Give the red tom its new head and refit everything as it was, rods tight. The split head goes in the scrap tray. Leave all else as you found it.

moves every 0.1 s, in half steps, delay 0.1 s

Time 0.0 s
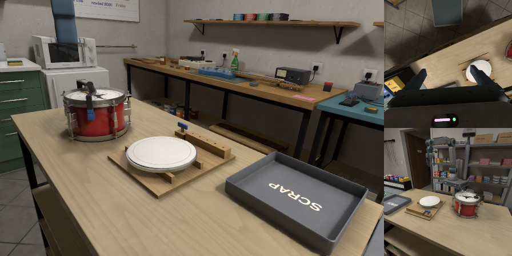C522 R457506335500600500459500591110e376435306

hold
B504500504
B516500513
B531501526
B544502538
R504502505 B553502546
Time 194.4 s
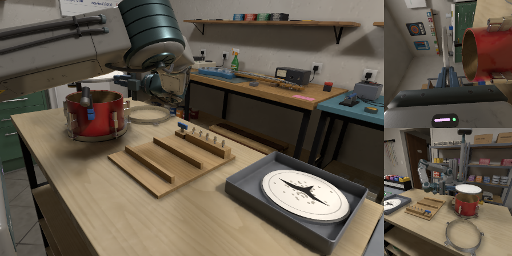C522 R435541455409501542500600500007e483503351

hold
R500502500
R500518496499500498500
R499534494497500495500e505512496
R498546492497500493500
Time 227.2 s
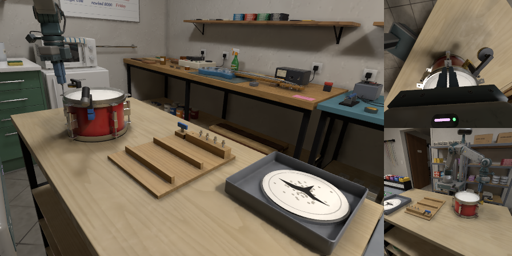C522 R381552468505600500508500600005e410464391

R502540499
R502534499
R499520498
R500506500
hold
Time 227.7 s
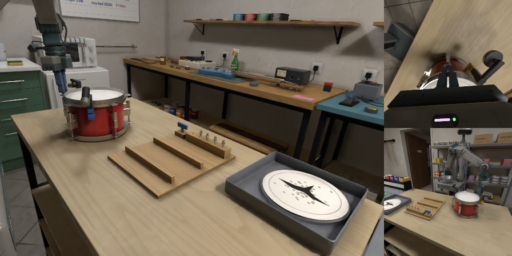C522 R381560468505600499508500600005e410467394

R502500499500500500500
hold
hold
R500500500500500500514
R500500500500500500511
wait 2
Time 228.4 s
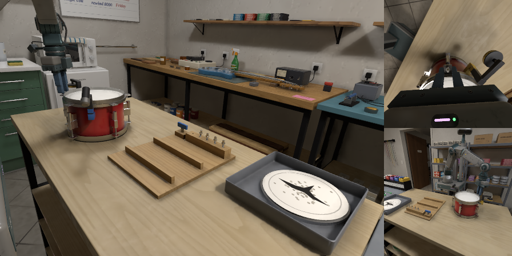C522 R381560468506600499508500600016e410467394

R502486499
R504464498
R530456493500498500500
R574468483498496501500e543480469
R608484476499494503500e560480463
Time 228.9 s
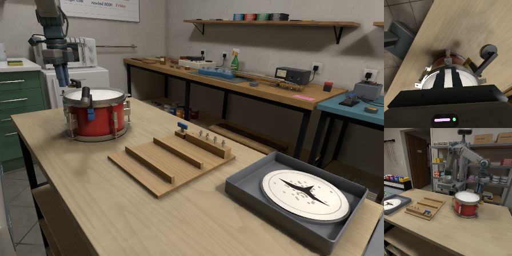C522 R385553467506600499507500600016e411464391

R626500472501492502500e564484461
R628508471501492502500e562488462
R630510472498492501500e561494465
R630510472498492501500e560500467
R630510470501492502500e559504466
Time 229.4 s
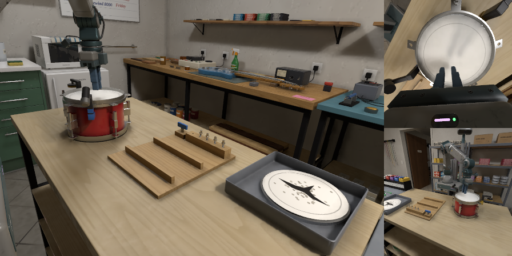C522 R419553460504600499500501600016e427460381

R630510470501492502500e557508466
R632510471500494500500e557512471
R630510472498494501500
R630510470498492501500
R630510470501492502500
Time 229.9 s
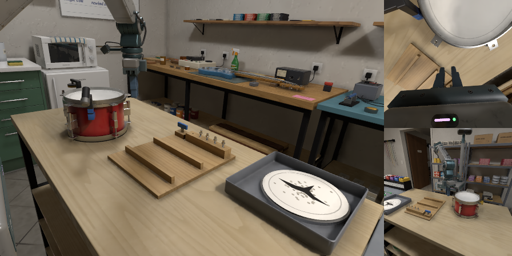C522 R455556452502600500493501600016e443463372

R630510472501492502500
R630512472500492500500
R630512472500492500500e556544483
R628512471500494500500e557552484
R628514471501494502500
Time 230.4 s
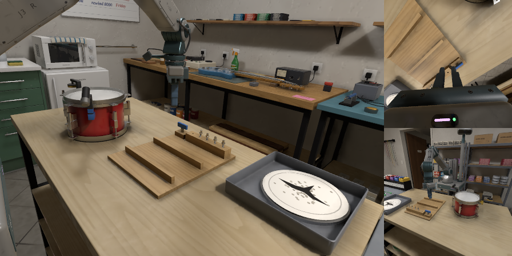C522 R490559445501600500485500599016e458472367

R603532476500494500500
R567560484500496500500
R532572494
R513564499
R502540499
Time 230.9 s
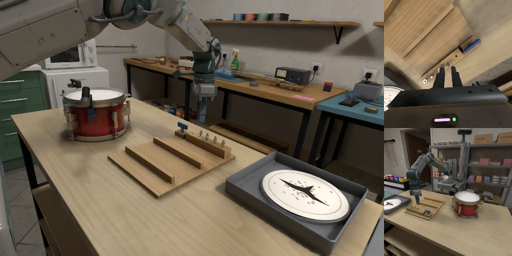C522 R510572440499600500482500598016e468486367

R498516501
hold
hold
hold
hold
R504512500500498500500
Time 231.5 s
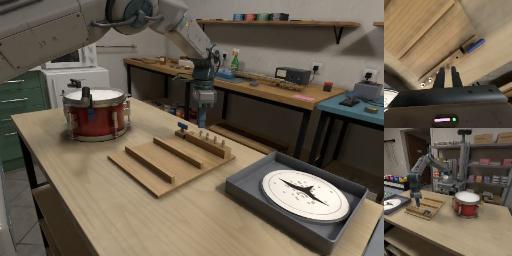C522 R510576441500600500482499598016e469489368

R507524501
R507528501
R503522501
R499514498
hold
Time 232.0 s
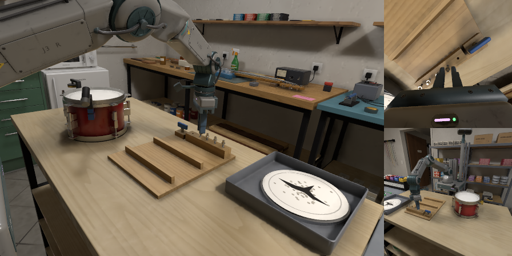C522 R511581441500600500481499598016e470492369

hold
hold
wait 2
R500500500500500500484
hold
hold
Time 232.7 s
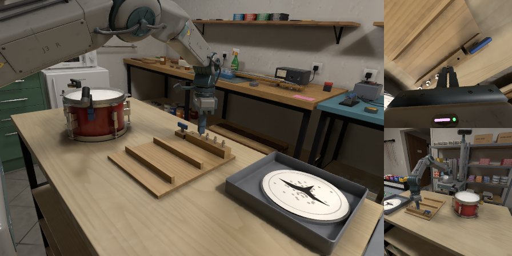C522 R511581441500600501481499598005e470492369

hold
R500488500
R500468500
R498444501
R496430502500498500500e491472491
R479426512500490500500e487468495
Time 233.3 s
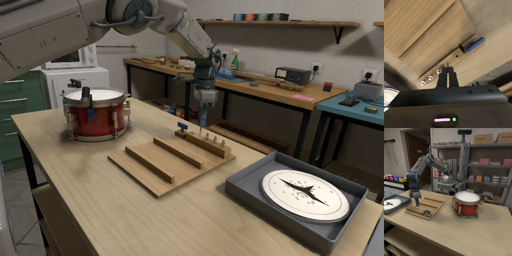C522 R511573441500600501481499598005e469489368

R448432527498478501500e477466502
R418442543498466501500
R399456552500458500500
R391466556500452500500
R390468556500452500500
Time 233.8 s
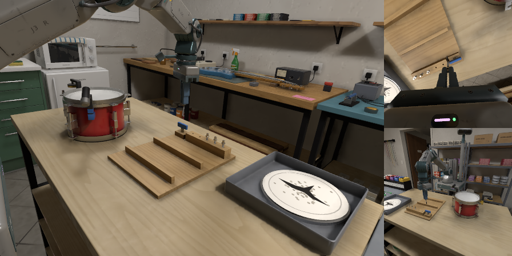C522 R492557450500600500454500589005e462480370

R389468559500452500500
R388468557500452500500e465492534
R388466557501452502500e466498536
R390466558499452503500e461504540
R389466559500452500500e456508547
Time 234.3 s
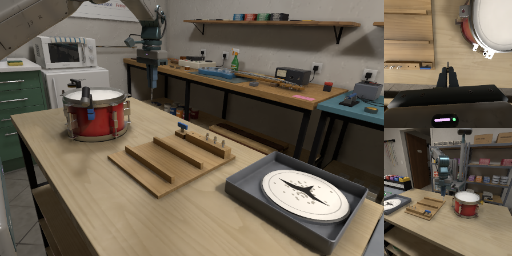C522 R462549466500600500420500560005e452476378

R388470557500452500500e452510549
R388468557500452500500e447514552
R388466557500452500500e441518554
R390468556500452500500
R388470557500452500500
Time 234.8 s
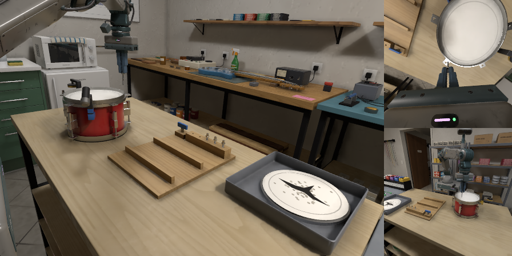C522 R431540481500600500402500518005e438479392

R392474557500452500500
R395482554500454500500
R418506541500464500500
R452540525502480499500
R483558510502492499500
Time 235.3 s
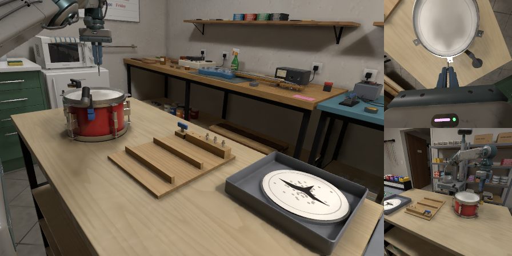C522 R405537494500600499402500479005e415490407

R497554504
R500536500501500502500
R499516498
hold
hold
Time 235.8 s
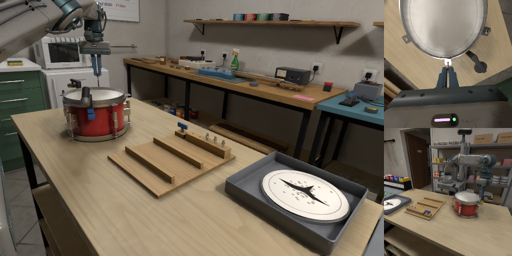C522 R404547495500600500403500477005e417492408

hold
R500498504504500500500
R499498507510498502500
R500498504
R501498502503500501500
hold
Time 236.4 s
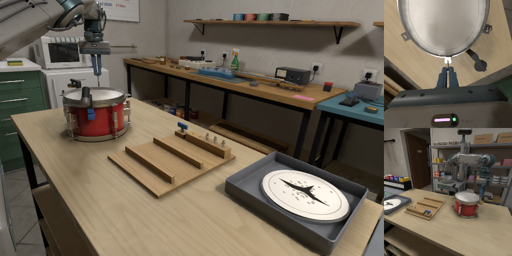C522 R404547496499600504403500476005e419490407

hold
hold
hold
R499510498e512506497
R501520497
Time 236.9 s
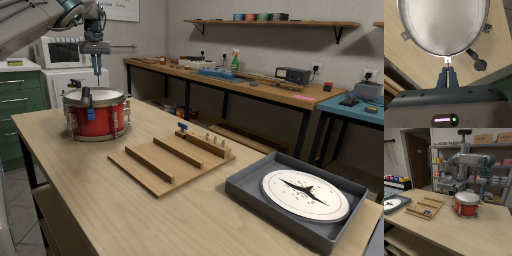C522 R404547496499600505403500477005e419490407

R504522498
R500518500
hold
hold
hold
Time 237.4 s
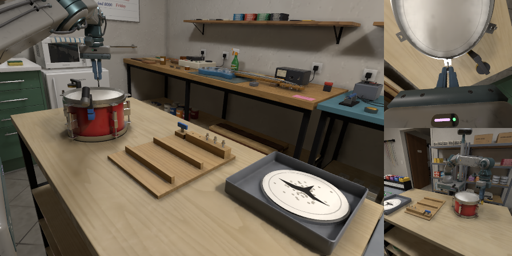C522 R404551496499600505403500477005e421492407

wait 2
R502516499
R502532499
R500540500
R500534500
R499520498
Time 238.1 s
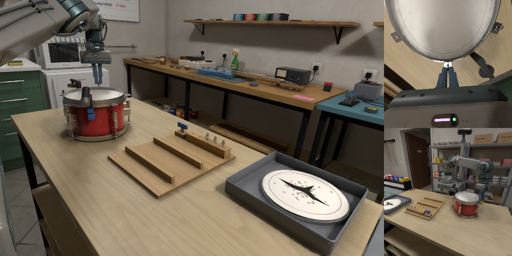C522 R404557496499600504403500477005e422493407

hold
R502500499
hold
hold
hold
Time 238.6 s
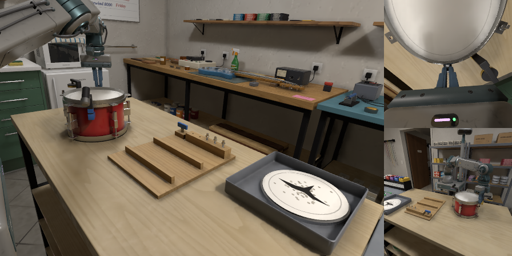C522 R404559496499600505403500477005e422494407

R500500500500500500515
R500500500500500500511
hold
hold
R499488498
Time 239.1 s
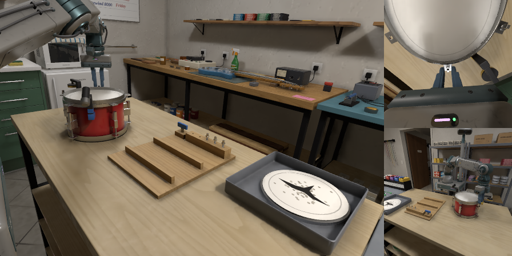C522 R404559496499600505403500477016e422494407

R501468497
R509448491500502500500
R524436484500504500500
R550454470500508500500
R584492454500514500500
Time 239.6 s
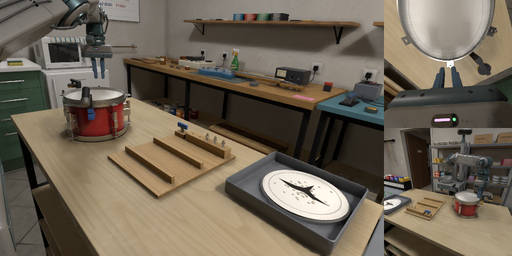C522 R407548494499600505402500479016e423489405

R606522443498518501500e584474447
R611530439498518501500e583482446
R609530440498518501500
R606528439498518501500
R609528440498518501500
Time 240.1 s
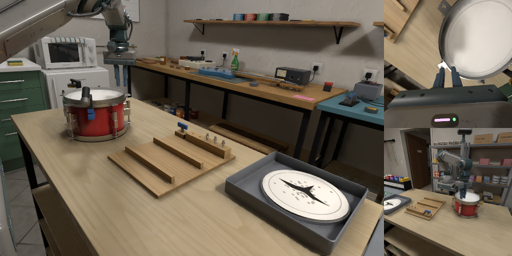C522 R436554478499600504400500495016e442482391

R609530440498518501500
R609528440498518501500e554500450
R608528438497518499500e550506452
R608530438497520499500e547508454
R609530440498520501500
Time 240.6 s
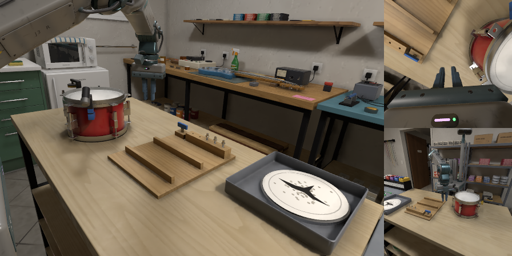C522 R465562462500600502401499512016e457480377

R609530440498518501500
R609530440497518499500
R607528441499518498500
R606528439500518500500e538528464
R603528441498518501500e537534470
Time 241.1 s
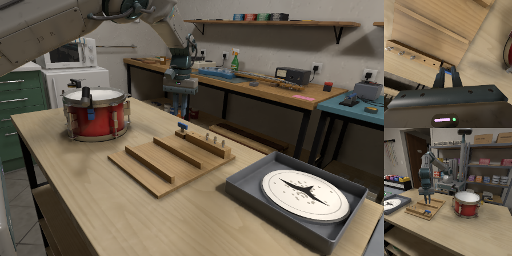C522 R494570446500600501404500529016e467484367

R592526450497516499500e528532476
R573520459499512498500e521524483
R557516466500510500500e516520488
R540510477e510514493
R518504491499502498500e505508497
